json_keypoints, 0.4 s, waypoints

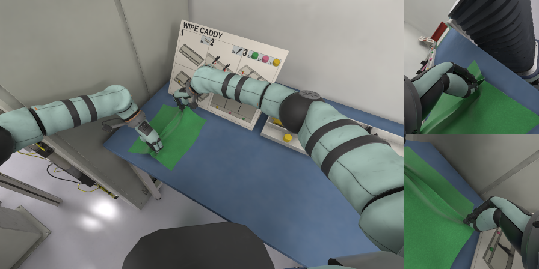R 612 12 53, 0 0 -100, 61 80 0, 0, tips 11 42 101, 18 39 104, 5 50 105. L 456 124 23, 0 0 -100, 59 81 0, 0, tips 16 -41 101, 19 -53 104, 5 -44 104. Base. Camera 116 -7 577, 57 -7 -82, -11 -99 1
{"right": {"points": [611.4, 12.7, 172.6, 605.6, 4.4, 52.6, 617.8, 20.3, 52.6], "thumb": [11.3, 41.9, 101.4], "index": [18.5, 38.7, 104.4], "middle": [4.6, 49.6, 104.7]}, "left": {"points": [456.0, 123.9, 143.0, 461.9, 131.9, 23.0, 450.1, 115.7, 23.0], "thumb": [15.9, -40.9, 101.0], "index": [19.2, -52.7, 104.4], "middle": [5.4, -44.1, 104.4]}, "base": [0.0, 0.0, 0.000]}

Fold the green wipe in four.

{"right": {"points": [611.4, 12.6, 172.5, 605.6, 4.2, 52.5, 617.7, 20.1, 52.4], "thumb": [14.6, 49.4, 98.2], "index": [16.9, 32.4, 101.7], "middle": [4.7, 44.2, 102.4]}, "left": {"points": [455.4, 123.2, 170.5, 461.1, 131.1, 50.4, 449.4, 114.9, 50.5], "thumb": [13.9, -45.7, 98.9], "index": [19.4, -48.6, 103.4], "middle": [4.4, -38.1, 101.4]}}
